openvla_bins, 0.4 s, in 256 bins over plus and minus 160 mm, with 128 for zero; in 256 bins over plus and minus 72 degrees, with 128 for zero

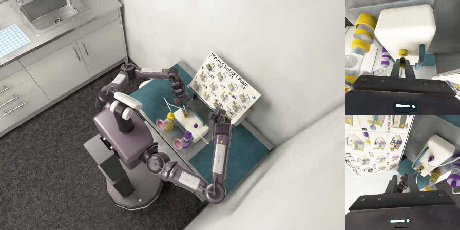R 235 -14 1371, -12 -30 94, -37 90 24, 29. L 91 -19 1591, 29 88 38, 87 -41 28, 13. Base. Camera 1553, 7 -44 -90

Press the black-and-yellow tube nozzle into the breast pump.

127 128 128 128 128 128 67 127 134 142 129 127 129 16 128 128 128
